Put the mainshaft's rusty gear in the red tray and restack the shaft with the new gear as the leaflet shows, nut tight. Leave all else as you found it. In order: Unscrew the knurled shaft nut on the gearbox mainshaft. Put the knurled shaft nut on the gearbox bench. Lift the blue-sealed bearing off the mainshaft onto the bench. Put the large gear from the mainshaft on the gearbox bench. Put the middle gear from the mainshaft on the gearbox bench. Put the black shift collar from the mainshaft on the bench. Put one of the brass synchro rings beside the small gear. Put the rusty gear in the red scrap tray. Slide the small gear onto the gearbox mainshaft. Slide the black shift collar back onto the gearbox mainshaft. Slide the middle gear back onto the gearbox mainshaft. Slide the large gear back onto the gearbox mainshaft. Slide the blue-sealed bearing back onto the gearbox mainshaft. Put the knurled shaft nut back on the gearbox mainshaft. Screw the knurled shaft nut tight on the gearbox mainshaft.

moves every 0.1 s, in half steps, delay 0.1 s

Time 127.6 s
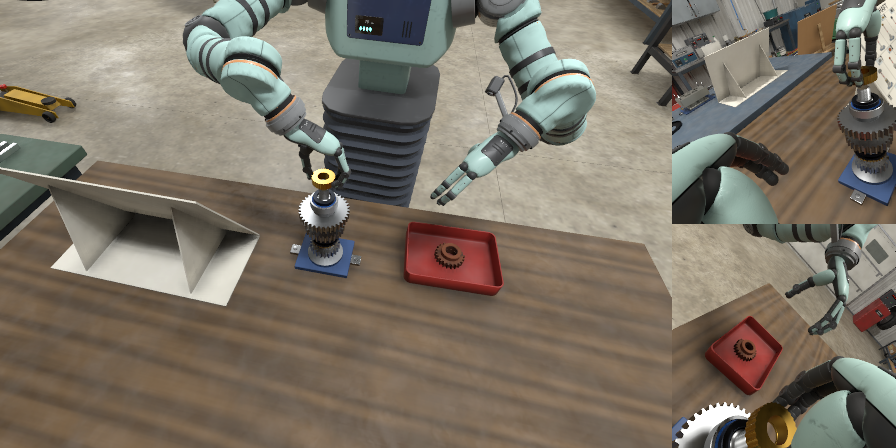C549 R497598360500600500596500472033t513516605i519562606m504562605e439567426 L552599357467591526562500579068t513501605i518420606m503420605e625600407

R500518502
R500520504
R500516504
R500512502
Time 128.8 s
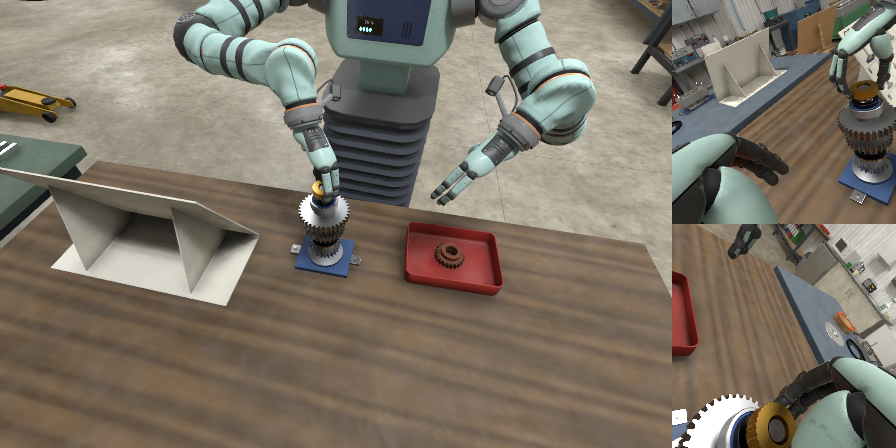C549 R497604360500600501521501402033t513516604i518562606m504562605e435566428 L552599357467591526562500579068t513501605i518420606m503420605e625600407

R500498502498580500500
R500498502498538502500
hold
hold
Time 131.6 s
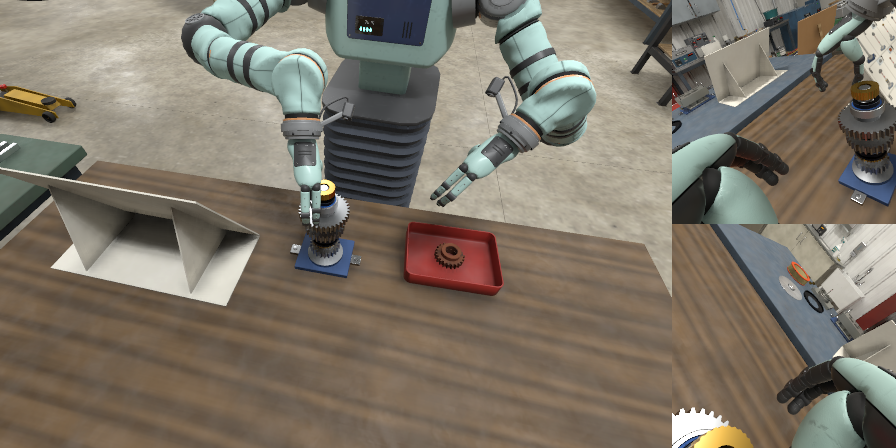C549 R492605352500600500506500400049t508512604i518574605m503574605e436566427 L552599356467591526562500579068t513501605i518420606m503420605e625600407

R550496524500482500500t502491500
R551498496500482498500t504494500
R543500475500482498500t505498500
R525498461500482500500t506504501 L498498500
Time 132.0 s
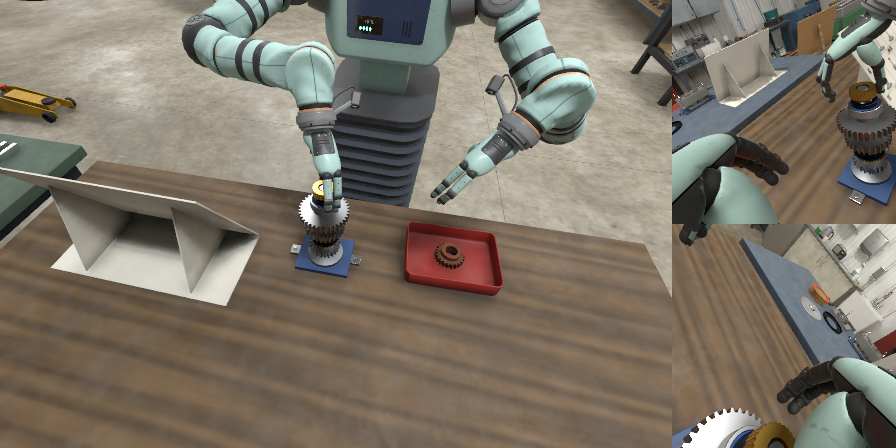C549 R502605355500600500520500402065t508496604i518574605m503574605e441567425 L552599357467591526562500579068t513501605i518420606m503420605e625600407

R501498456500482500500t503507501
R476498463498484500500t499509500
R456498479498482500500t493510500
R447498504498482500500t489507500
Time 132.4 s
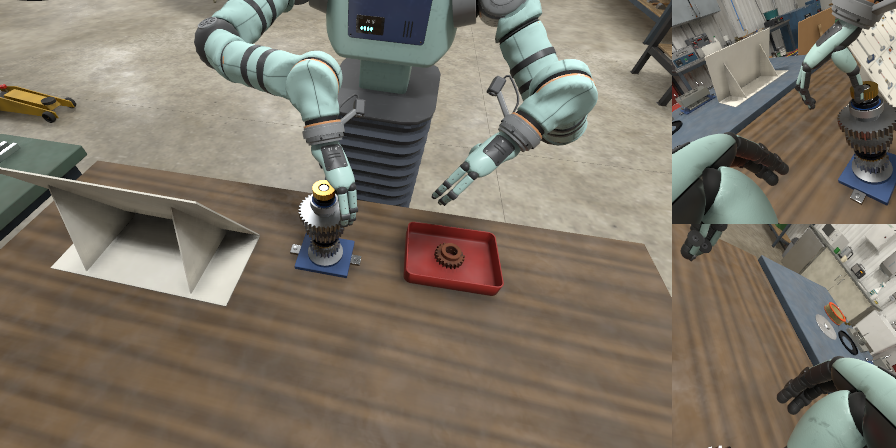C549 R503605347500600500533500405056t523505604i518574605m503574605e443567423 L553599356467591526562500579068t513501605i518420606m503420605e625600407

R452500531498482500500t487499500
R474502549500480500500t489491500
R502500557500480500500t495486500
R529498548500482500500t500487500
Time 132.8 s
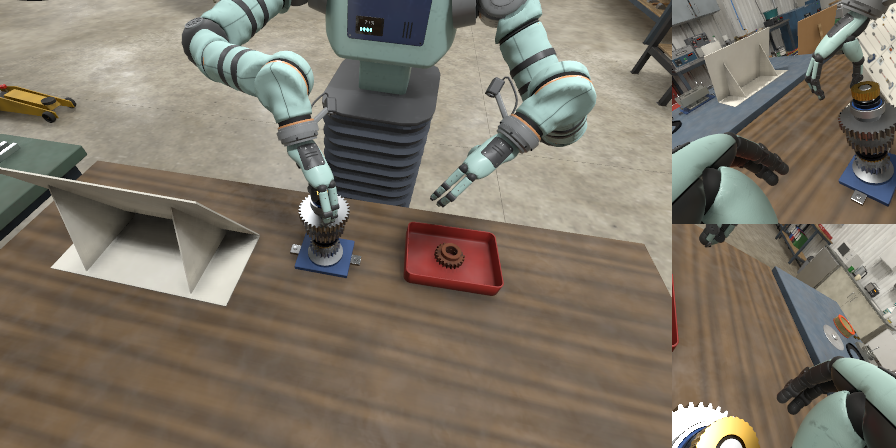C549 R496605352500600500545500411048t507513604i518574605m503574605e435568429 L552599356467591526562500579068t513501605i518420606m503420605e625600407

R547498529500482500500t504490500
R552498504500482500500t507495500
R549498479500482500500t508499501
R528498463500484500500t506504501
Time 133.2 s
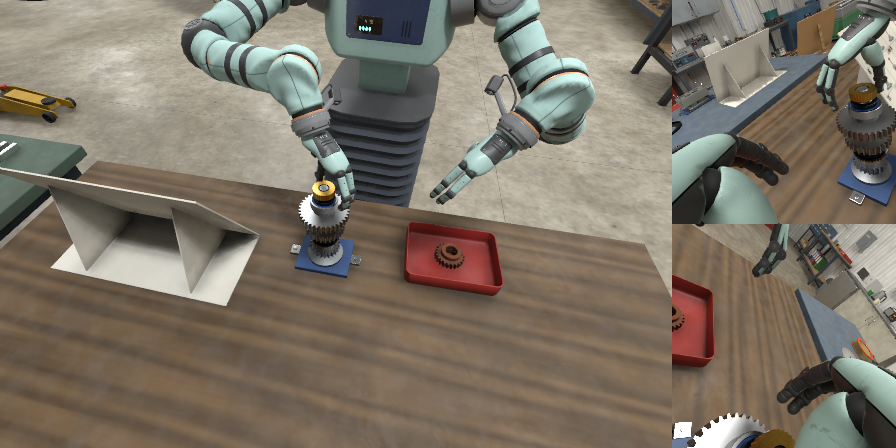C549 R505605357500600500558500418065t511496603i518574605m503574605e440569426 L552599357467591526562500579068t513501605i518420606m503420605e625600407

R503498456500484500500t501507501
R478498463500482500500t496509501
R458498477498482500500t490508500
R447500502498482500500t487502500
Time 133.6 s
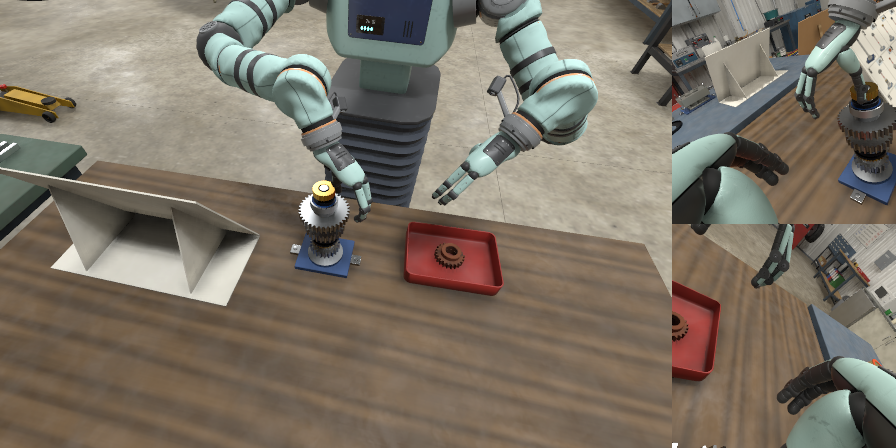C549 R506605349500600501567501426053t524508605i518574605m503574605e445569423 L553599357467591526562500579068t513501605i518420606m503420605e625600407

R447502526500480500500t486494499
R467502547500480500500t490486500
R489500559498482500500t497483500
R494496550500482500500t502486500
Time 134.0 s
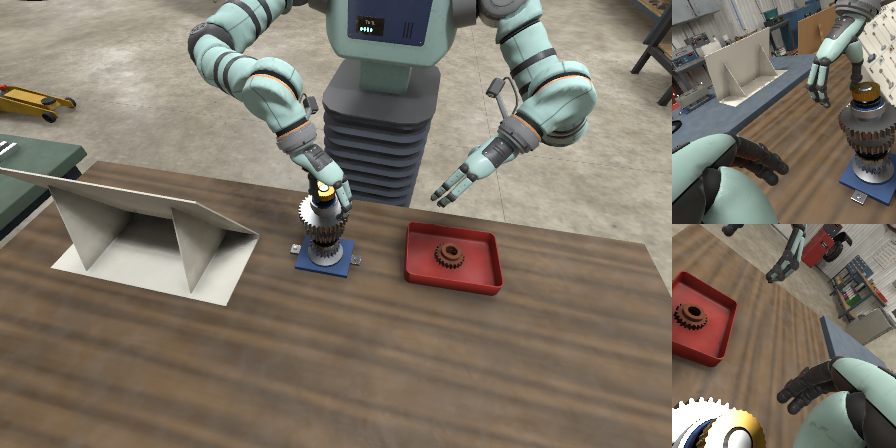C549 R498606354500600500577500436051t505510603i518574605m503574605e437571428 L552599356467591526562500579068t513501605i518420606m503420605e625600407

R492494531500484498500t505491500
R492496513500490498500t505500501
Rt504504501
Rt503505501
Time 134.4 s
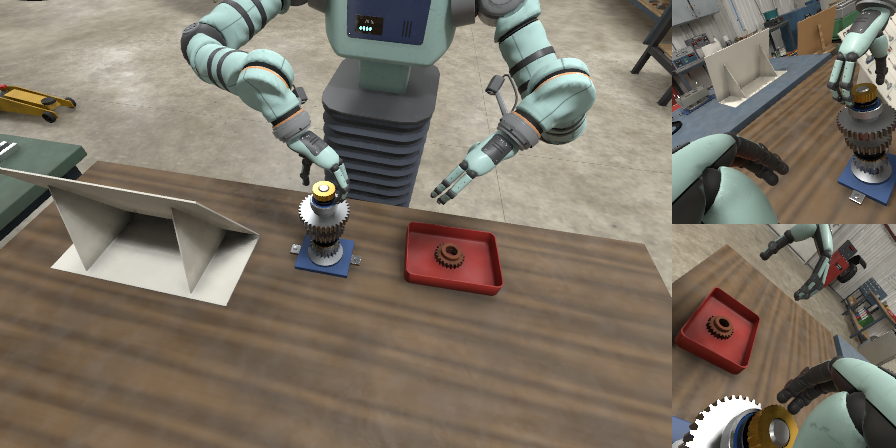C549 R497605360500600499583499444060t510501604i518574605m503574605e435571430 L552599357467591526562500579068t513501605i518420606m503420605e625600407

hold
R504496504
R530498505
R556500504
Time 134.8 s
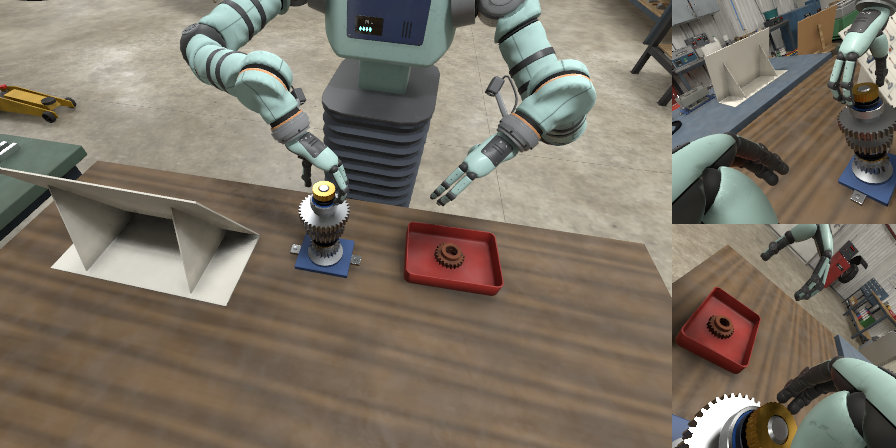C549 R498605360500600500583499444057t512504605i518574605m503574605e436571429 L552599357467591526562500579068t513501605i518420606m503420605e625600407

R557500490
R545498475t500503500
R523498460t498508500
R497498451t495509500
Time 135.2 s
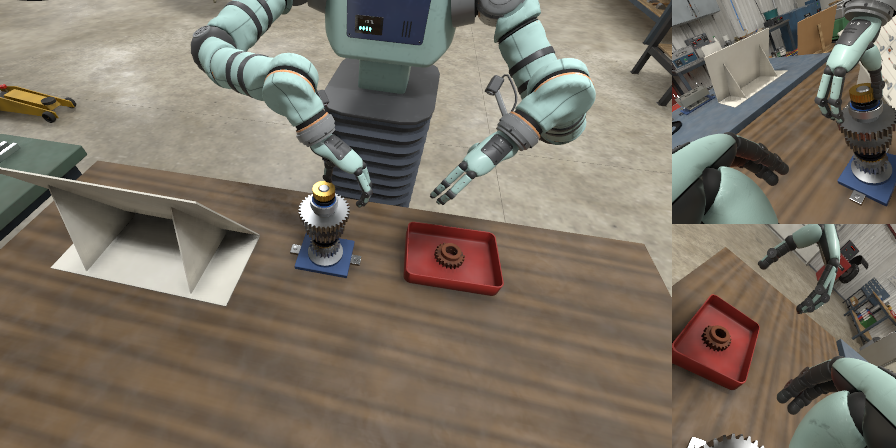C549 R509606357500600500583500444061t519500604i518574605m503574605e445571424 L552599357467591526562500579068t513501605i518420606m503420605e625600407

R468498460t491507500
R448500478t489501500
R445502508t489496500
R452500533500500500500t493491500
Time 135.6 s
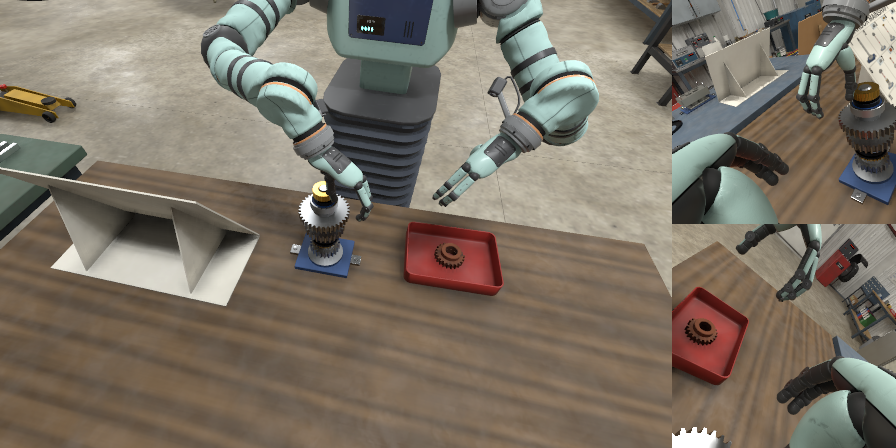C549 R505605349500600500583500444046t514515604i518574605m503574605e446570423 L553599356467591526562500579068t513501605i518420606m503420605e625600407

R476498552t498489500
R502498557t501490500
R531498544t505493500
R552498520t507497500
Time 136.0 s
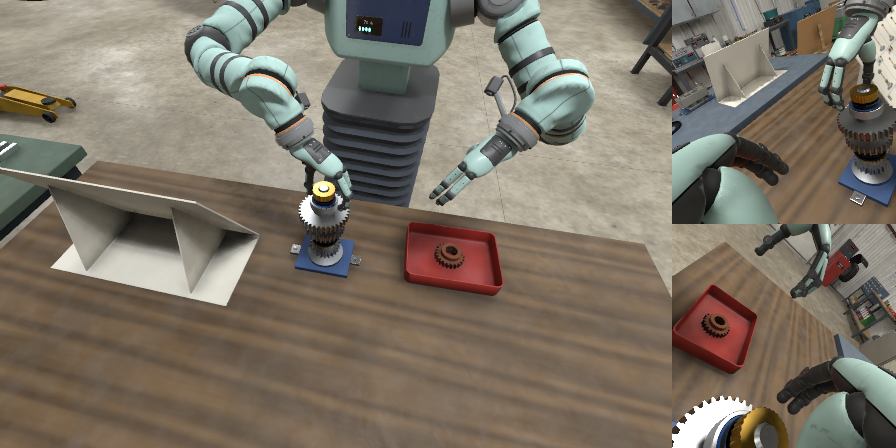C549 R500606359500600500583500444058t506503604i518574605m503574605e437572428 L552599357467591526562500579068t513501605i518420606m503420605e625600407

R552496488t506500500
R540498464t505503501
R516498449t501505501
R486498446t497506501
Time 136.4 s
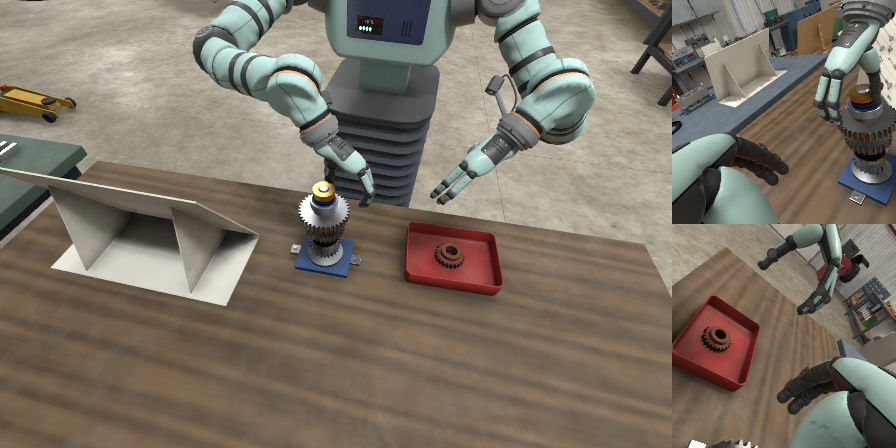C549 R510606356500600501583500444062t519499604i518574605m503574605e446571423 L552599357467591526562500579068t513501605i518420606m503420605e625600407

R458498463t493505500
R439500487t491500500
R438500517t491495499
R453500545t494490499
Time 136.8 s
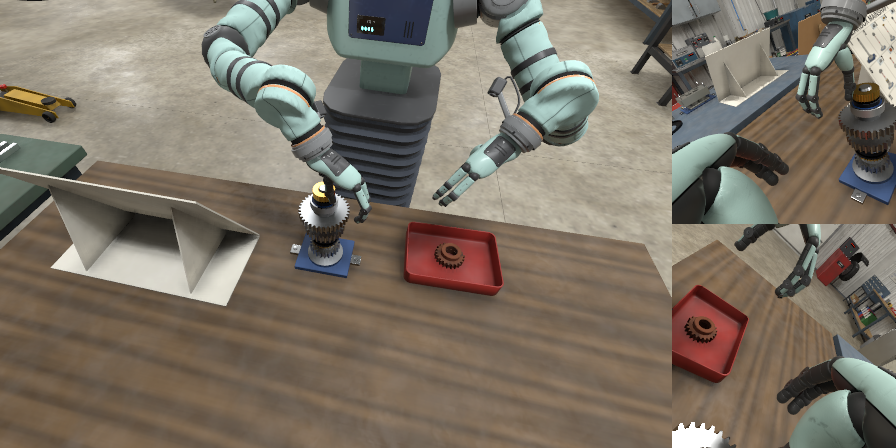C549 R503606349500600501583500444046t513515605i518574605m503574605e444570424 L553599356467591526562500579068t513501605i518420606m503420605e625600407

R481500558t499484500
R516496556t502489500
R542496535t503494500
R555498508t504499500
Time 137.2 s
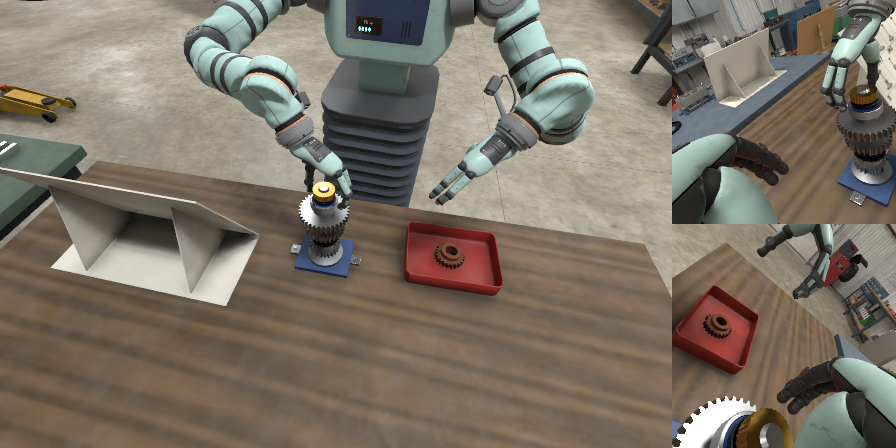C549 R501606360500600500583500444059t509502604i518574605m503574605e438572428 L552599357467591526562500579068t513501605i518420606m503420605e625600407

R549498477t503503500
R532498465t502505501
R512496497t498506500
R492496535t496506500
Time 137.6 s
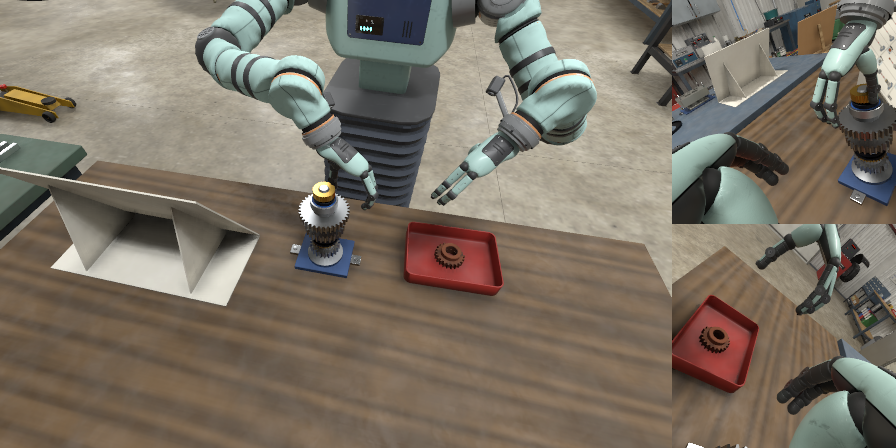C549 R511606356500600501583501444059t516502604i518574605m503574605e444571424 L553599356467591526562500579068t513501605i518420606m503420605e625600407

R467496543
R447496528t499500500
R441496501
R448498482
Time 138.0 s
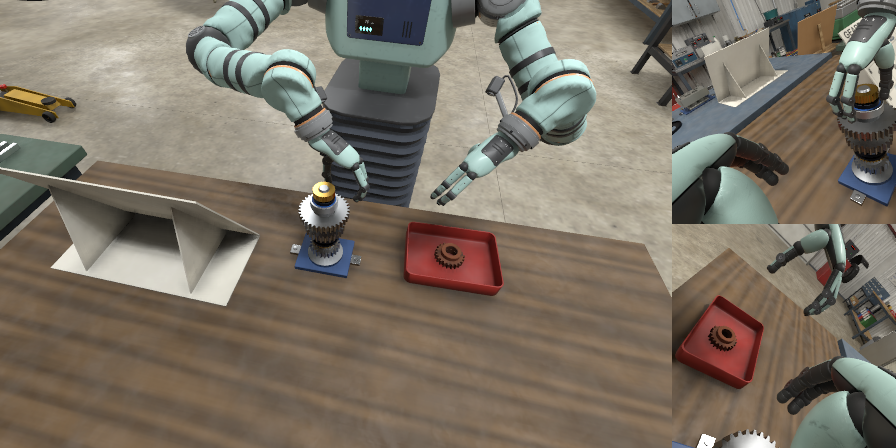C549 R503606363500600500583500444055t513506604i518574605m503574605e436572430 L552599357467591526562500579068t513501605i518420606m503420605e625600407

R470498484
hold
R498496502
hold
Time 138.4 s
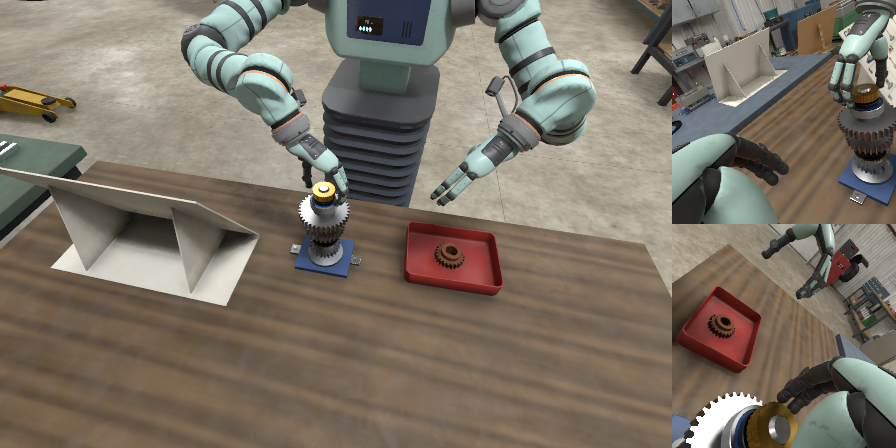C549 R497606360500600500583500444056t513505604i518574605m503574605e435572430 L552599356467591526562500579068t513501605i518420606m503420605e625600407

hold
hold
Rt500506500i500495500m500494500
Rt500512500i500489500m500489500
